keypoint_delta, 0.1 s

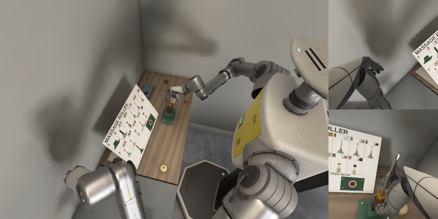R 71 832 684, -21 94 -26, -78 0 63, 51, tips 13 17 134, 25 84 135, 7 84 135, -11 44 71. L -243 642 145, 0 100 0, 92 0 -40, 104, tips 9 10 133, 25 -112 135, 7 -113 135, -11 -113 131. Base. Camera 982, 3 80 60, 100 -4 0

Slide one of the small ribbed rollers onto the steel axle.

R513488516504500498497500503t500500500i500501500m500500500r500500499 L500500500500500500500500500 B500500500
